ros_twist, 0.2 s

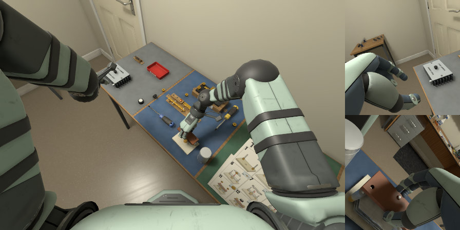R 429 -71 87, -2 1 -100, -65 76 2, 35, tips 13 14 105, 20 62 105, 5 62 105, -8 36 47. L 540 263 329, 53 -19 -83, -56 -81 -18, 18, tips 13 -18 105, 13 -61 106, 6 -37 62, -9 -34 55. Base. Head 0 58. Camera 124 0 746, 53 0 -85, 0 -100 0

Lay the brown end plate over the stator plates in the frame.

right_twist: {linear: {x: 0.005, y: -0.001, z: -0.008}, angular: {x: 0.00, y: 0.00, z: 0.00}}
right_gripper: {position: 0.020}
right_thumb: {thumb_x: 0.000, thumb_y: 0.000, thumb_z: 0.000}
right_index: {index_x: 0.000, index_y: 0.000, index_z: 0.000}
right_middle: {middle_x: 0.000, middle_y: 0.000, middle_z: 0.000}
right_ring: {ring_x: 0.000, ring_y: 0.000, ring_z: 0.000}
left_twist: {linear: {x: 0.000, y: 0.000, z: 0.000}, angular: {x: 0.00, y: 0.00, z: 0.00}}
left_gripper: {position: 0.018}
left_thumb: {thumb_x: 0.000, thumb_y: 0.000, thumb_z: 0.000}
left_index: {index_x: 0.000, index_y: 0.000, index_z: 0.000}
left_middle: {middle_x: 0.000, middle_y: 0.000, middle_z: 0.000}
left_ring: {ring_x: 0.000, ring_y: 0.000, ring_z: 0.000}
cmd_vel: {linear: {x: 0.000, y: 0.000}, angular: {z: 0.00}}
head: {pan: 0.00, tilt: 0.00}
